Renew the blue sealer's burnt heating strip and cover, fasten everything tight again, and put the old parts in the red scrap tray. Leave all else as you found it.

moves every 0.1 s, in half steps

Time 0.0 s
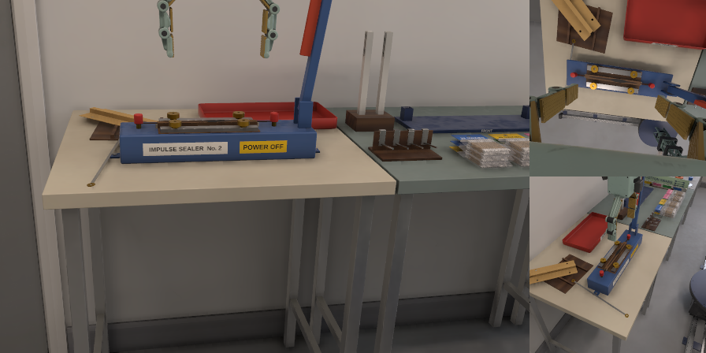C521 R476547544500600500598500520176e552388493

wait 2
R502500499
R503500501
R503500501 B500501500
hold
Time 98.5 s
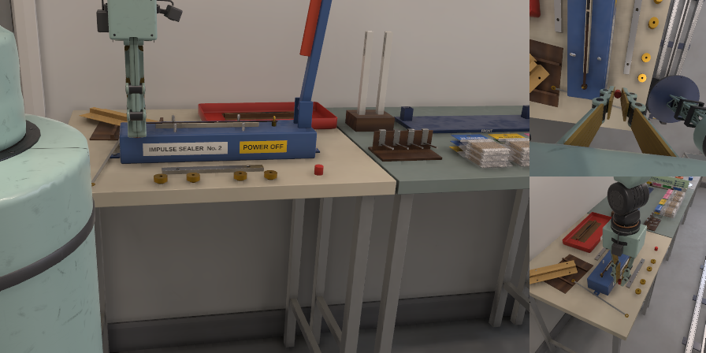C521 R439575518500600501521501402016e436378489

R506572462
R504566485
R501548497
R498528501500500500517
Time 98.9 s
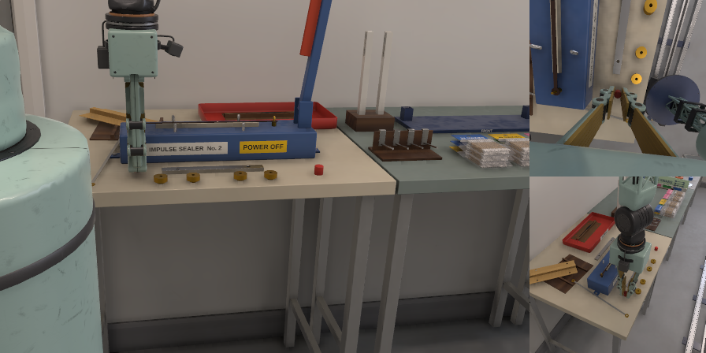C521 R441591511500600499521499402016e439389499

R498510501
hold
hold
hold
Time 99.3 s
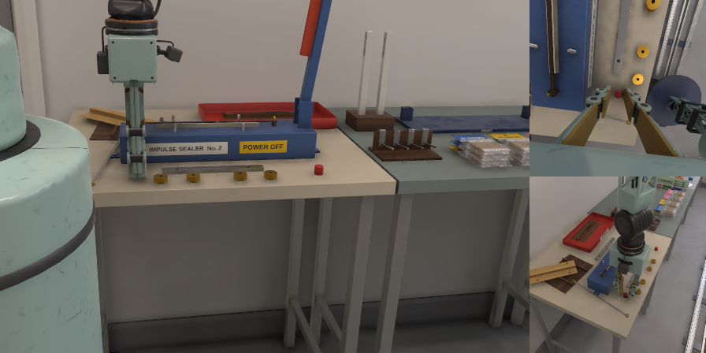C521 R440592511500600500521500402034e439390500

hold
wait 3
R500502500
hold
hold
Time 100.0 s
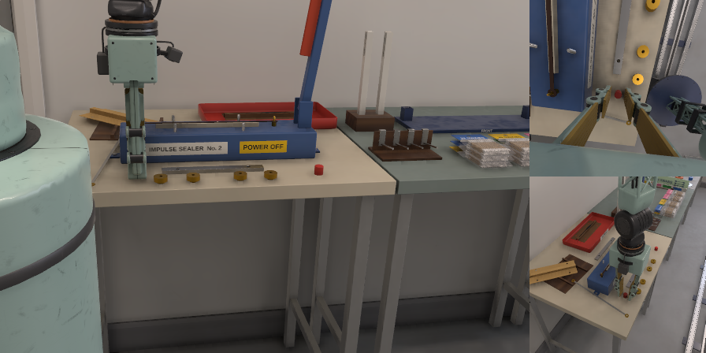C521 R440593511500600500521500402034e439390501

hold
R500482500
R500464500500500500486
R500450504
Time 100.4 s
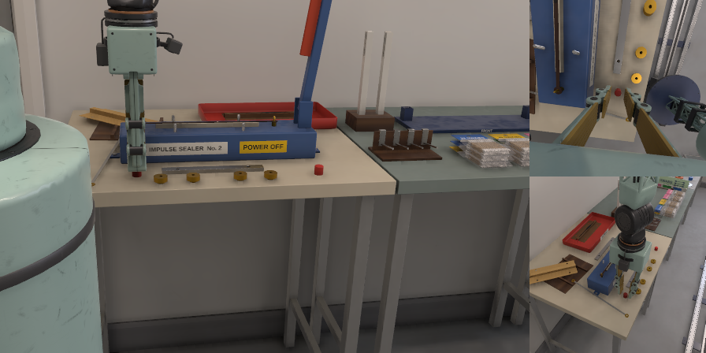C521 R440587511500600500521500402034e438387497

R501452511501500497500
R502452513500500496500
R500452518499500494500
R500454531500500491500
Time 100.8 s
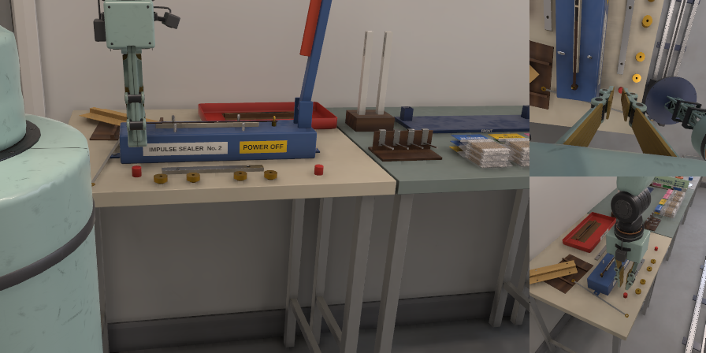C521 R440578514503600501521500402020e435378489

R502456539503500487500
R501460547504500485500
R502470564504500480500
R502480577505500478500
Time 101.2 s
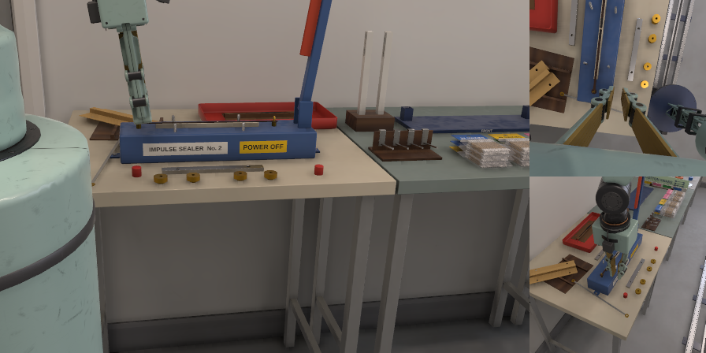C521 R441570526515599503521500402020e428374485

R501490580505500478500
R501490571505500478500
R500494554505500482500
R499498534505500488500
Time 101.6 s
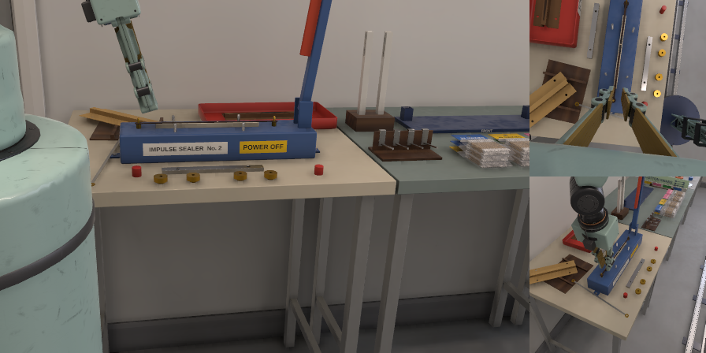C521 R441568538526596504520499402020e419377489

R501500515504500494500
R501500506
hold
hold
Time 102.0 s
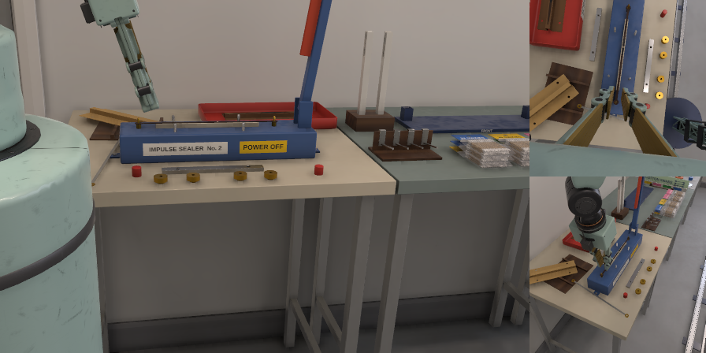C521 R441568540529596506520500402020e418378490

hold
hold
hold
R500514500
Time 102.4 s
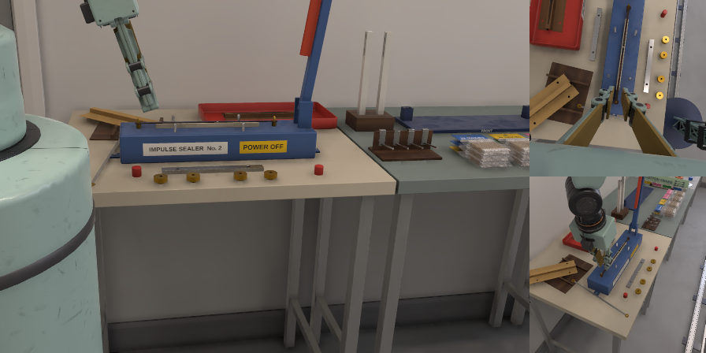C521 R441568540529596506520500402020e418378490

R499526498
R500534500
R500530500
R500524500
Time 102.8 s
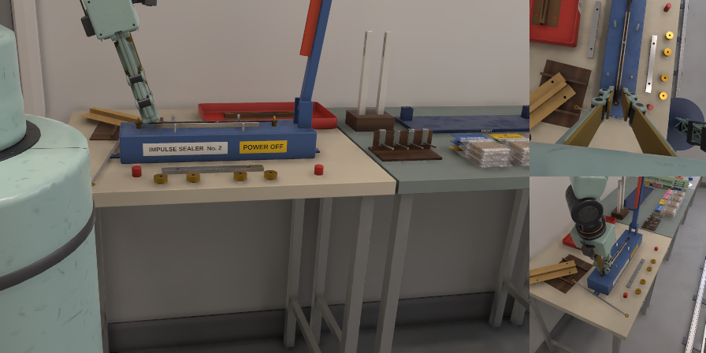C521 R441574540529596506520500402020e417383495

R500516500500498500480
R500508500
hold
hold
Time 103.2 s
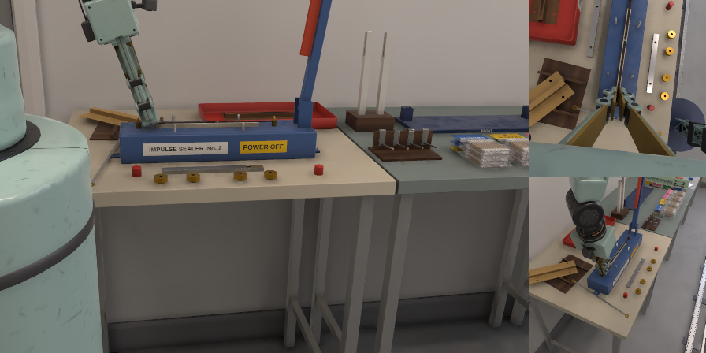C521 R441576540529596506521500402005e417384496

hold
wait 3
R500490500
R500480500
R499468498
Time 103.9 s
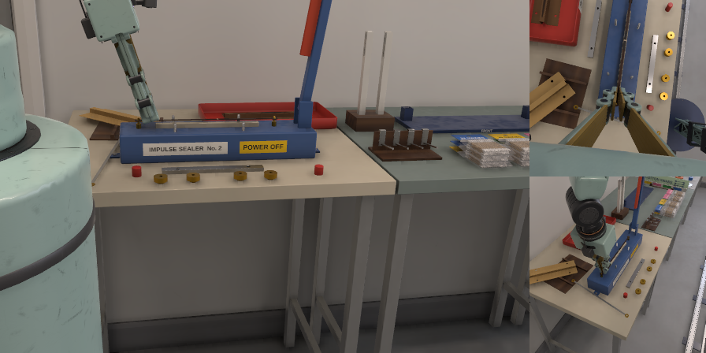C521 R441574540529596506521500402004e418383495

R499464503
R496464511
R497472526
R504488554
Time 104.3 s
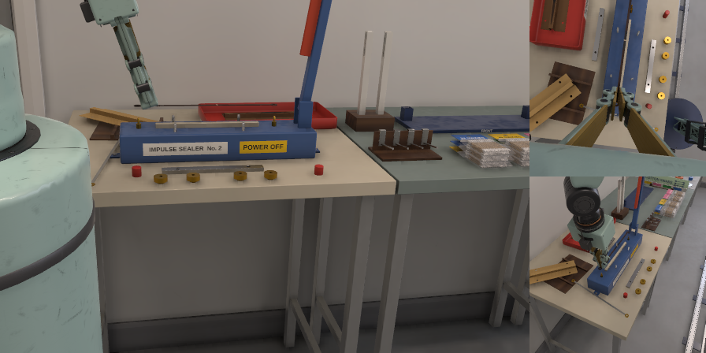C521 R440568542529596506521500402004e417378490

R517502579
R534516590
R551520589504498498500
R560520586
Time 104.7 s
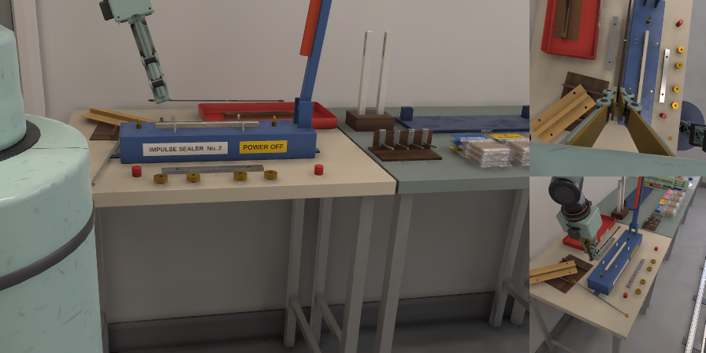C521 R444569558528596504520498402004e422386498

R564520584506496499500
R565522582
R565520582
R566522583505498497500
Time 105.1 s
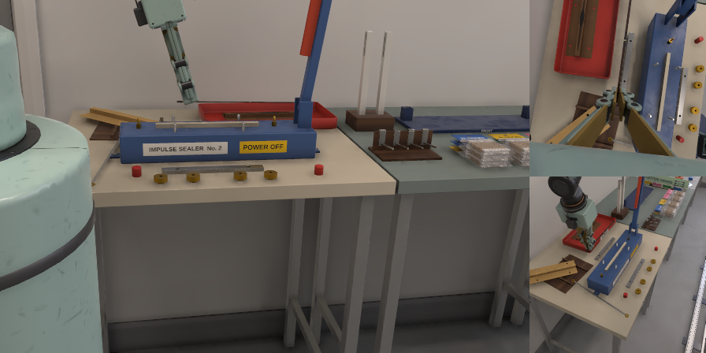C521 R459574578527596505522498402004e430396506

R565522582
R561520579
R554518569
R543514550
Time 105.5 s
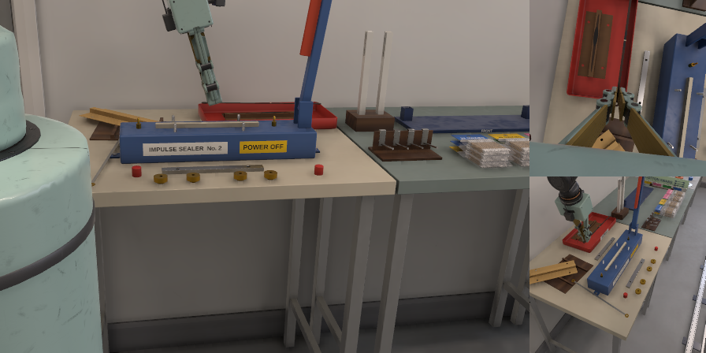C521 R469578593527596504522498403004e438408514

R526508530504498496500
R513502513
R504500504504498498500
hold
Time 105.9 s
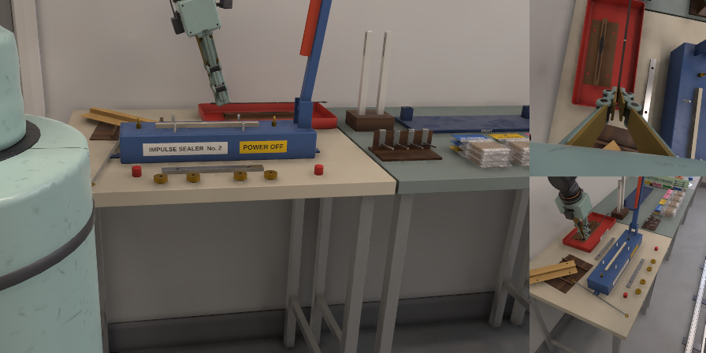C521 R474579599529596507523500403004e439410515

hold
hold
hold
hold
R502516499
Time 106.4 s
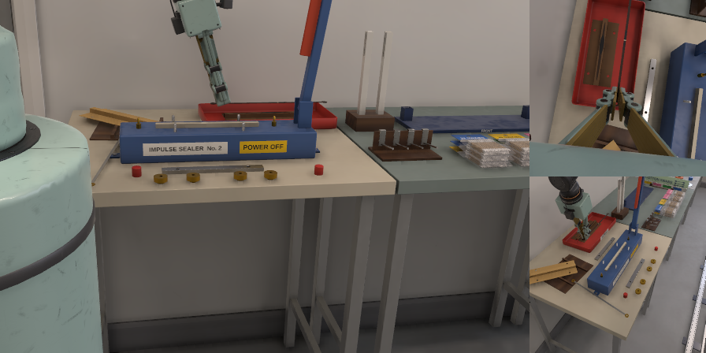C521 R474579599528596507524500403004e440410515

R502534499
R501550502499500503500
R500550500
R500538500
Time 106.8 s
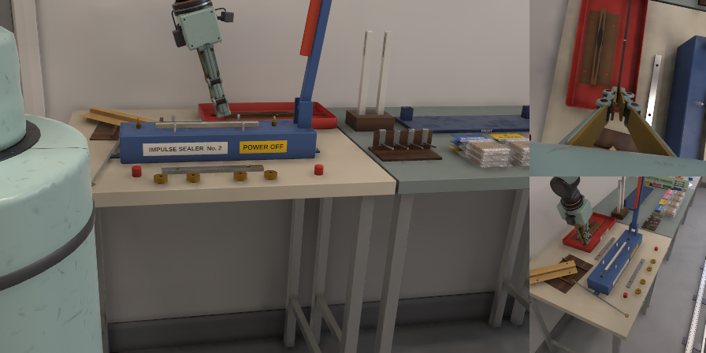C521 R474588599527596506523499403004e441416519

R499524498501500502512
R500510500
hold
hold
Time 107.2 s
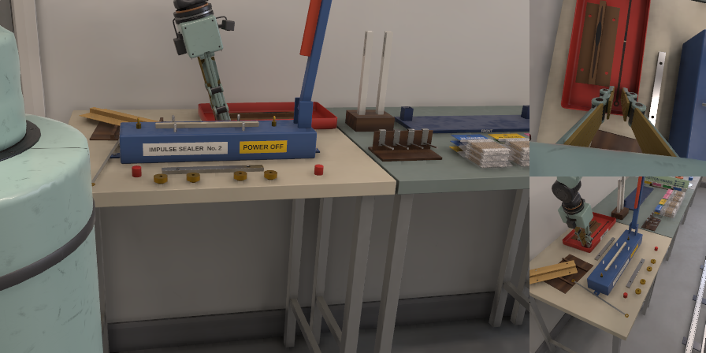C521 R474591599527596506523500403018e441419520

hold
hold
R499480498
R493462495500496500500
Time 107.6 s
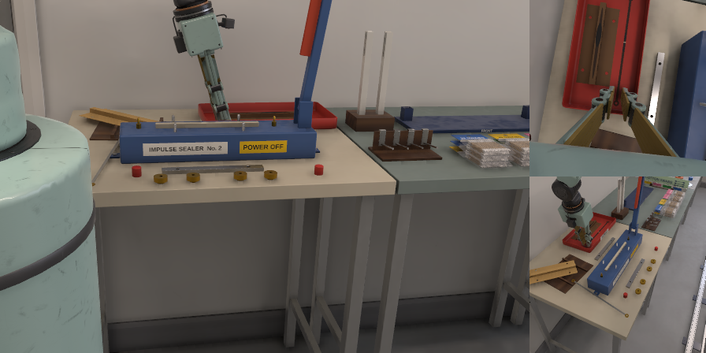C521 R474589599527596506524500403018e441418519

R469456478495478503503
R444468459487460506500
R425478443484448508500
R417486436485442510500
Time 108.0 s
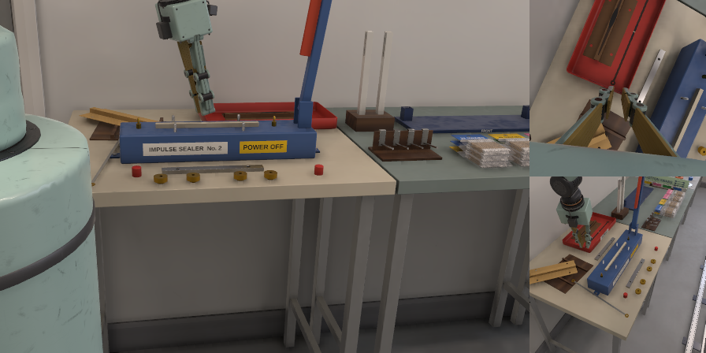C521 R462582589521597507552494415021e437407513

R414492435485440510500
R414492435483440511500
R414494433484440512500
R413494436487440513500
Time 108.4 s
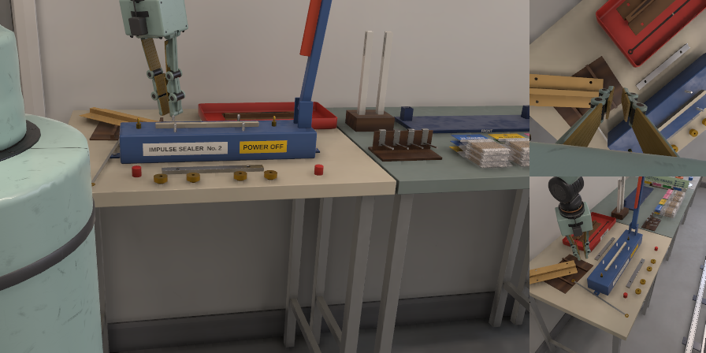C521 R444581575513599506584492447021e430398508

R414494433488438512500
R414492435488438512500
R420494437490442512500
R429494446493450512500
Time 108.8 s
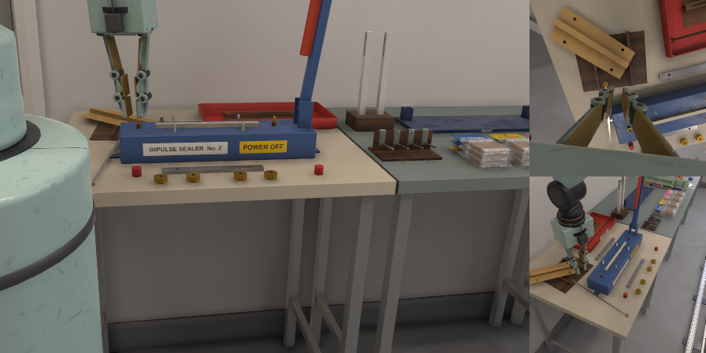C521 R427579562505600504599495488021e423391503

R447496460494462510500
R468498476495476507500
R486500489496490506500
R496502496
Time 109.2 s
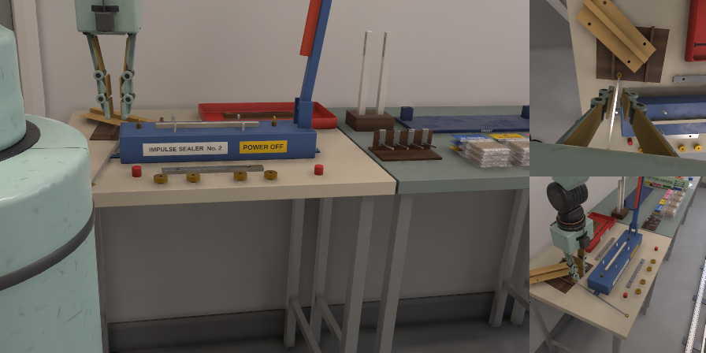C521 R421578557501600503600499503021e420389500

hold
hold
hold
hold
hold
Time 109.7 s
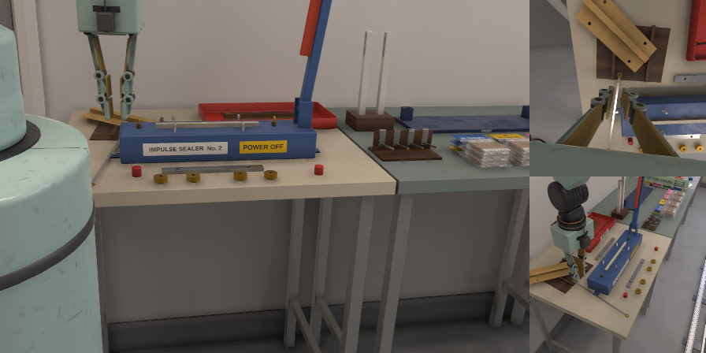C521 R421579557500600502600500503021e421389501

R500518500
R498538501
R499556503
R500560500
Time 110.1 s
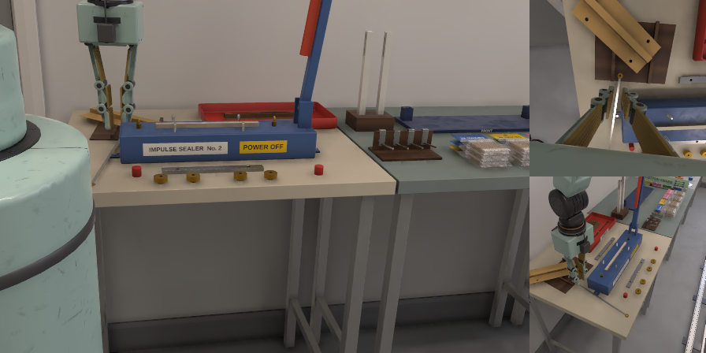C521 R421586557500600502600500503021e421394505

R501548502500498500500
R500530500500498500479
R500512500
hold
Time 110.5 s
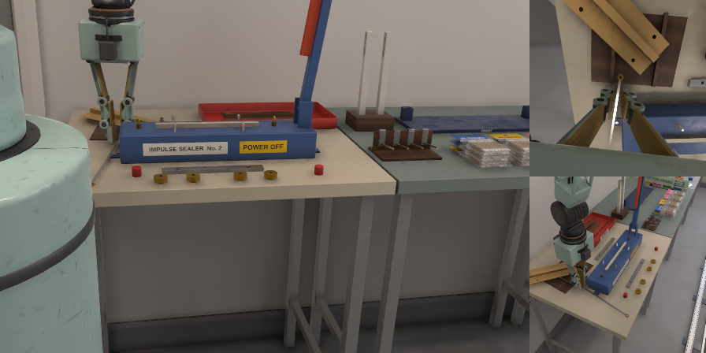C521 R421593557500600502600500503008e421400509

hold
hold
hold
hold
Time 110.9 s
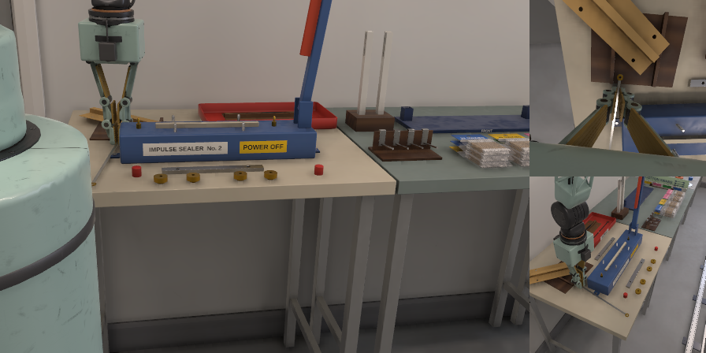C521 R421593557500600502600500503004e421400509

R500490500
R500478500498502501500
R500466500
R500462500496500500500
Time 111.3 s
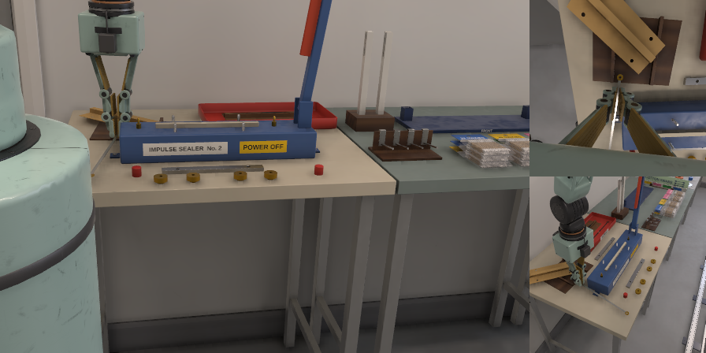C521 R421588557500600501600500503004e421397507

R500456500
R502448499
R510430497498506501500
R525418497498514501500
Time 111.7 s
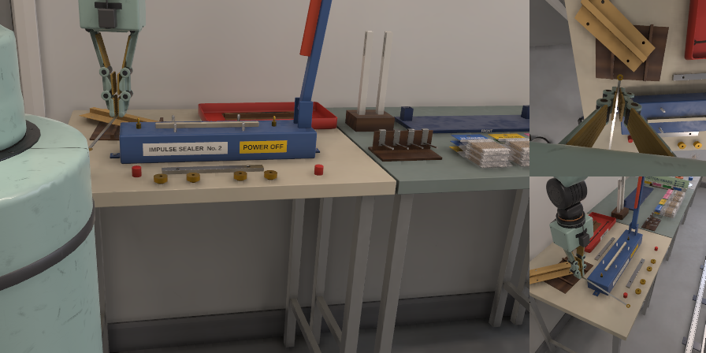C521 R422575557500600501600500500004e421389500

R560436495498532501500
R592468492498548501500
R609490491498556501500
R612496492499558498500
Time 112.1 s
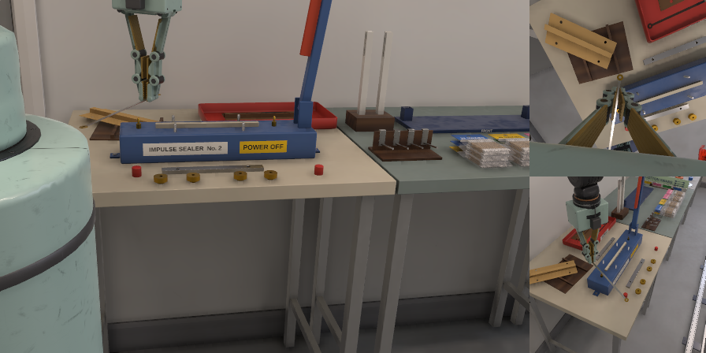C521 R438568556498600500596502471004e433383494

R611500490498560496500
R611502490498560496500
R611502490500558496500
R611500490500558496500
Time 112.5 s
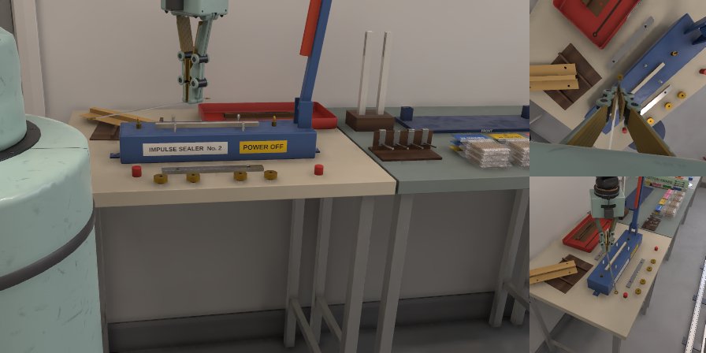C521 R465568554498600500570501429004e449384493

R611500490500558496500
R611502490498558496500
R605502491498556496500
R594500491500550496500
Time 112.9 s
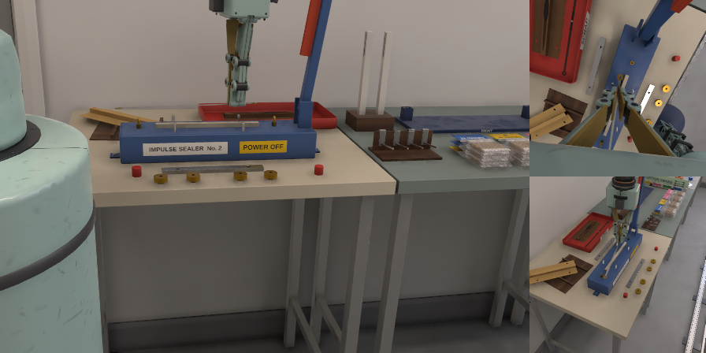C521 R485568553498600499539500408004e463386490

R569500495500536496500
R543500497500522496500
R520502499500510496500
R504500500
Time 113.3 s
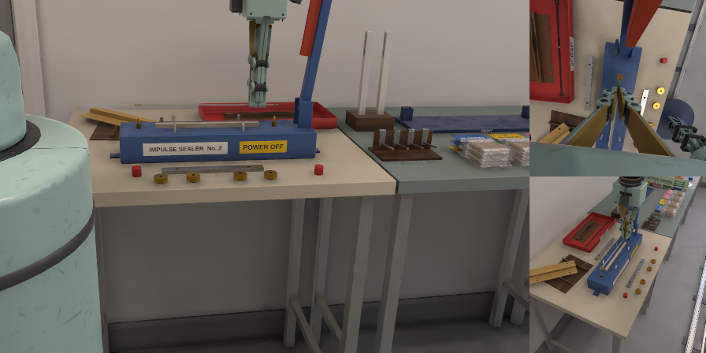C521 R496568552500600500521500402004e469387489

hold
R498500501500500500500
hold
hold
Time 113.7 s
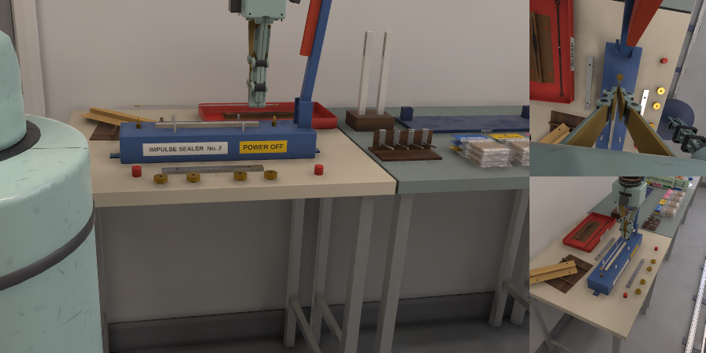C521 R496568552500600500521500402004e469387489

hold
R499512498
R498522496
R499526498500502500500
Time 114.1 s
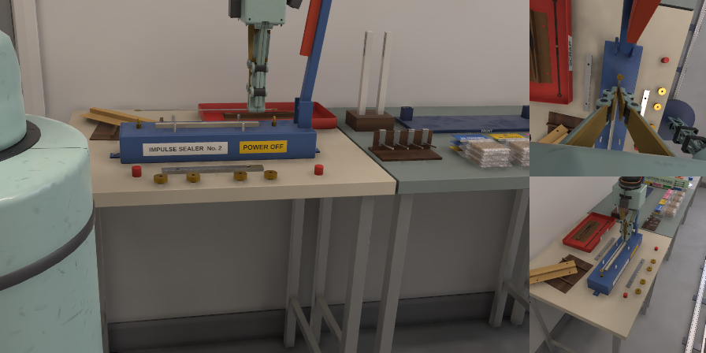C521 R496571552500600500520500402004e469388490

R498518501
hold
R500502500
hold
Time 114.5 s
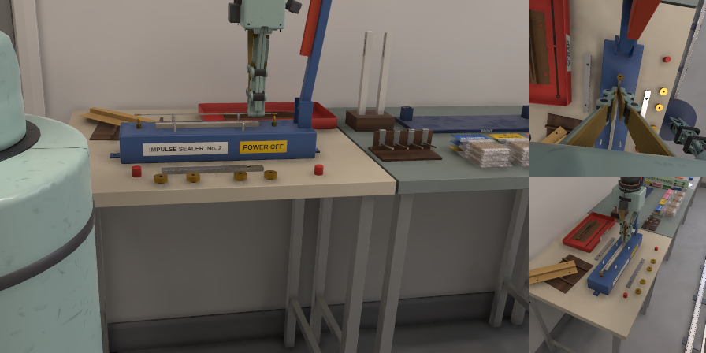C521 R495573552500600500520500402004e469390492

hold
hold
R499502498
R499504498
R500510500
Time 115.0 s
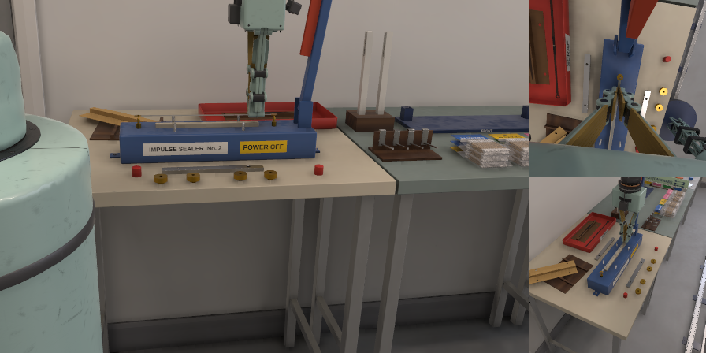C521 R495573552500600500520500402004e470390492

R500514500
R500518500
R499516498
hold
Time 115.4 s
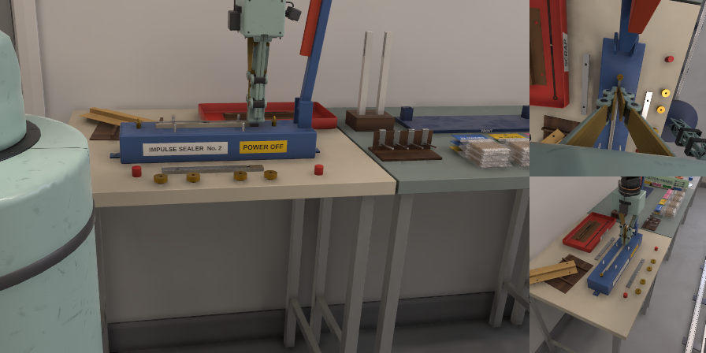C521 R495576552500600500520500402004e470392493

hold
hold
R500502500500500500512
hold
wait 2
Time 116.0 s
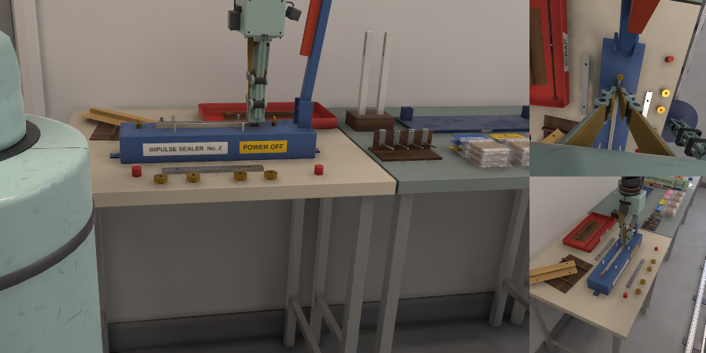C521 R495576552500600500520500402017e470392493

hold
hold
R500490496
R500476487
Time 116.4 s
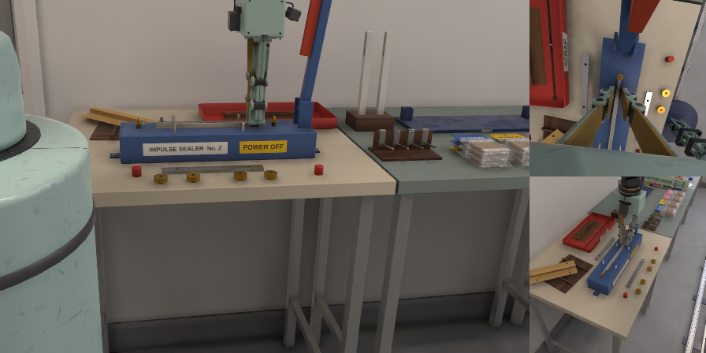C521 R495576551500600500520500402018e470392493

R507470465501500497516
R520482437501500493500
R542496423500500491500
R568504431500500491500
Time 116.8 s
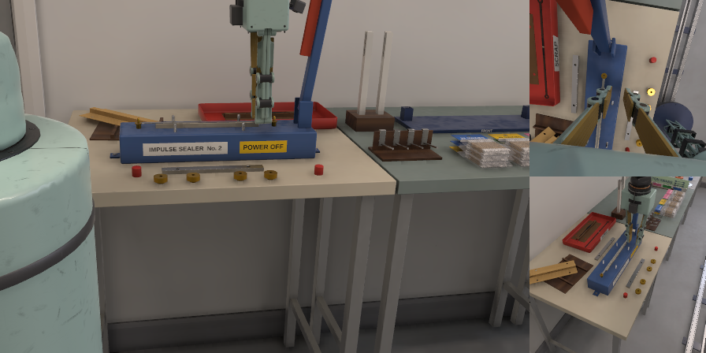C521 R498572542503600501520501402031e472385486

R585514442500500491500
R589526445498500492500
R583538452500500491500
R575544458499500489500
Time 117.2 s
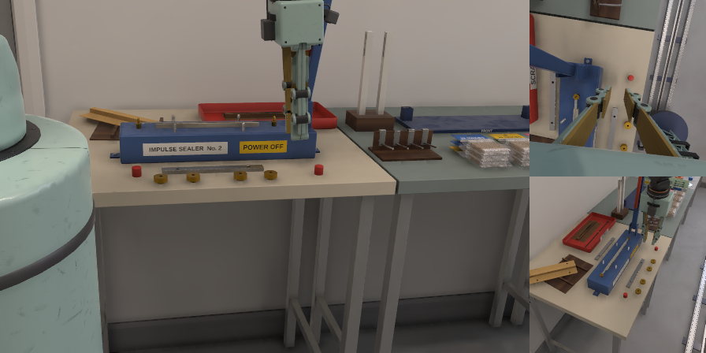C521 R518577529509600503520501402034e483387481

R559538466
R540528478499500494500
R523514488499500494500
R507506496
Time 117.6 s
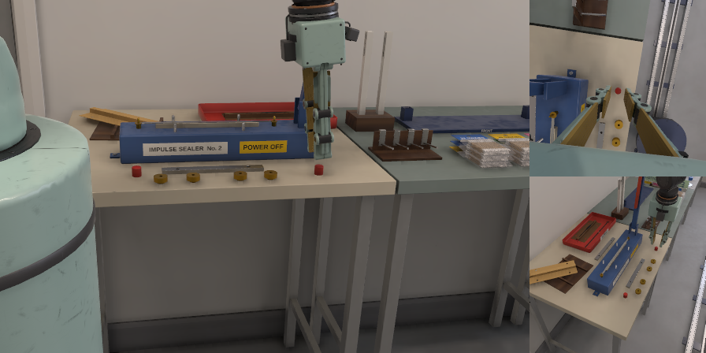C521 R527583523512599503520501402034e491391481

hold
hold
hold
hold
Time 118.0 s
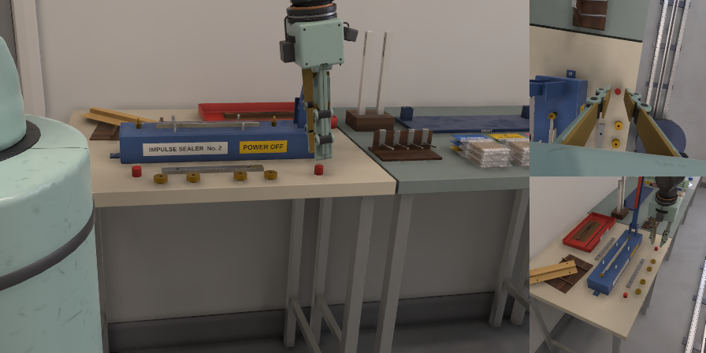C521 R527583523514599503520500402034e490391482

hold
hold
R502520499
R501538497
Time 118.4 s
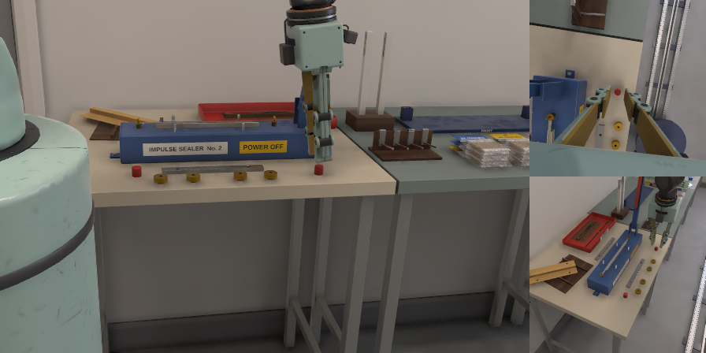C521 R527585523514599503520500402034e490392483

R502544499
R500530500500498500474
R500518500
R500506500502500499500
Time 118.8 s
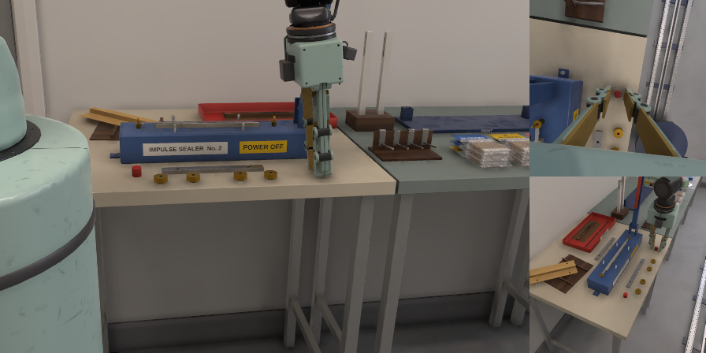C521 R528592523513599502521500402027e493398486

hold
hold
hold
hold
hold
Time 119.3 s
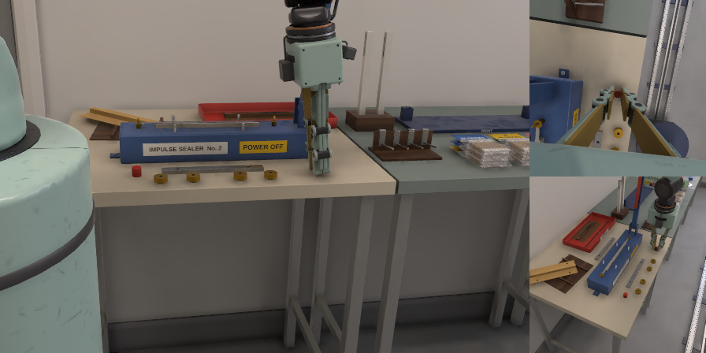C521 R528592523514599503521500402016e493398486

R500480500
R497460504
R484440517
R468434534
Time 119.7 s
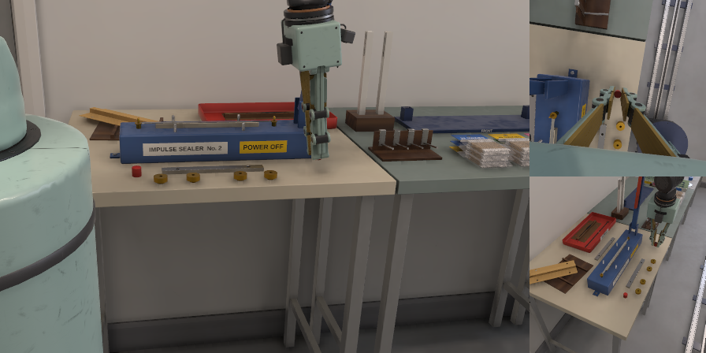C521 R525583525514599504521501402016e490392483

R450436552
R441446565
R436456569
R437458571
